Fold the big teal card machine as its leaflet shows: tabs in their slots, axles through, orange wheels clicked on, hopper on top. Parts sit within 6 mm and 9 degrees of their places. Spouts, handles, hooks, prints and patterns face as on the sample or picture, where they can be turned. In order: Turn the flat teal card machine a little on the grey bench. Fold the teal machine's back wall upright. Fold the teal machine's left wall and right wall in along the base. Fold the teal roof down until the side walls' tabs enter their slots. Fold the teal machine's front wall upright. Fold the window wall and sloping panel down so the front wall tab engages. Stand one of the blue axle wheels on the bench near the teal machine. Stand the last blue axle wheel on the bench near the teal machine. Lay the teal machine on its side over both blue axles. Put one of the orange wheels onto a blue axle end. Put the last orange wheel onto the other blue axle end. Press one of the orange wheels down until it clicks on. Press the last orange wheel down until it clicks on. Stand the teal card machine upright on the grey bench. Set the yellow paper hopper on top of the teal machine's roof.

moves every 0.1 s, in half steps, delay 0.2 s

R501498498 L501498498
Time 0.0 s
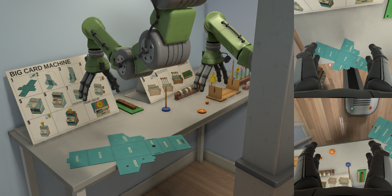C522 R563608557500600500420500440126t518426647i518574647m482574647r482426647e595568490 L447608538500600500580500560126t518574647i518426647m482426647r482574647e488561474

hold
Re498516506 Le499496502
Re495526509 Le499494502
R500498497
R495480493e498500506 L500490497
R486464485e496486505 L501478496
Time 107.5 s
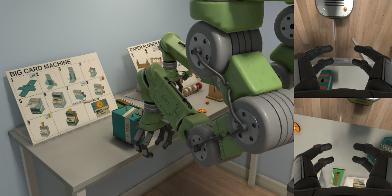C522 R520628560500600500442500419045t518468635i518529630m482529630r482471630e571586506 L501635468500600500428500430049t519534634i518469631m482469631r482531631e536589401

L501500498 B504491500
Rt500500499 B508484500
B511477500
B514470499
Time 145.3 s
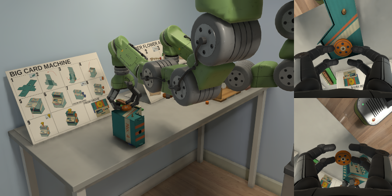C522 R521619550501600500498500400028t518477630i518521629m482527630r482473630e580584508 L472627542502600500409502460038t519526631i518473631m482482629r482519629e508572475

Li501508497
Li502508497
Li502508497
Li502508497
Li502508497
Li502508497
Lt500496498i501507497
Lt500498499i501503499
Lt500501500i500499500
Lt500501500m500499500r500501500
Lt500502500i500498500m500497500r500503500
Lt500502500i500498500m500496500r500504500
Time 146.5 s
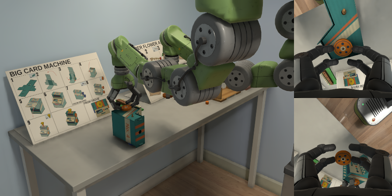C522 R521619550501600500498500400028t518477630i518521629m482527630r482473630e580584508 L472627542502600500409502460041t519528632i518471631m482481629r482519629e508572475

Lt500504500i500495500m500494500r500506500
Lt500505499i500494503m500489501r500510501
Lt500503499i500497501
Li500500498m500493501r500507501
Lt500499500i500502498
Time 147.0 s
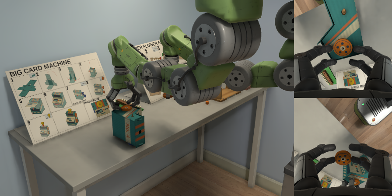C522 R521619550501600500498500400028t518477630i518521629m482527630r482473630e580584508 L472627542502600500409502460050t519533631i518466633m482473629r482527629e508572475

L503488497i500501498r500502501
L503476497
L501472498
L501476498
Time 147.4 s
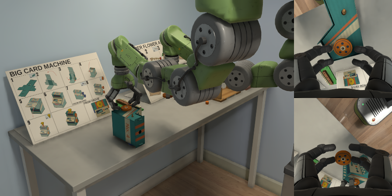C522 R521620550501600500498500400028t518477630i518521629m482527630r482473630e580584508 L472626542502600500409502460049t519532631i518468631m482469630r482532630e508571475

L501482498
hold
hold
hold
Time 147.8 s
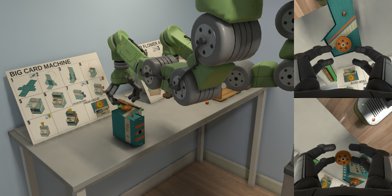C522 R521619550501600500498500400028t518477630i518521629m482527630r482473630e580584508 L472622542502600500409502460048t519532631i518468630m482469630r482532631e508569475

hold
R483494483502506501500 L487488473503508500500
R462488464502512501500 L468480446506516500500
R445482447500518500500 L453484420508524499500
R438480441500522500500 L446492406508530499500
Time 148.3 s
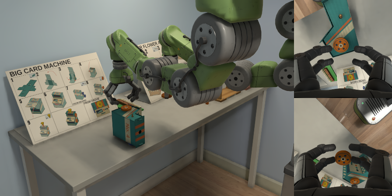C522 R517619547500600501494501400028t518477630i518521629m482527630r482473630e578583507 L468620537502600502406503465048t519532631i518468630m482469630r482532631e507571471

R432480438499524502500 L445496399509532502500
R432482441500524503500 L449500400509532502500
R433480442502524501500 L456504398509532502500e490538438
R436478442499524502500 L463508396509532502500e494540439
